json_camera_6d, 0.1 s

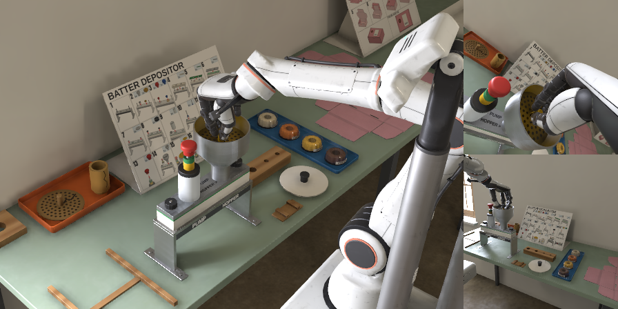R -29 -58 1681, 3 66 75, -61 -58 54, 3, tips 22 52 177, 30 75 178, 5 78 178, -18 70 173, -39 74 155. Base. Camera 1276, 3 -80 -60
{"arm": {"position": [-0.029, -0.058, 1.681], "rotation": [-0.791, 0.477, -0.383, -0.610, -0.580, 0.539], "gripper": 0.003, "thumb": [0.022, 0.052, 0.177], "index": [0.030, 0.075, 0.178], "middle": [0.005, 0.078, 0.178], "ring": [-0.018, 0.070, 0.173], "little": [-0.039, 0.074, 0.155]}, "base": [0.000, 0.000, 0.000]}

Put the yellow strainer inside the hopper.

{"arm": {"position": [-0.029, -0.052, 1.684], "rotation": [-0.792, 0.476, -0.383, -0.610, -0.582, 0.538], "gripper": 0.000, "thumb": [0.023, 0.066, 0.172], "index": [0.029, 0.068, 0.175], "middle": [0.006, 0.072, 0.175], "ring": [-0.018, 0.070, 0.173], "little": [-0.039, 0.073, 0.155]}, "base": [0.000, 0.000, 0.000]}
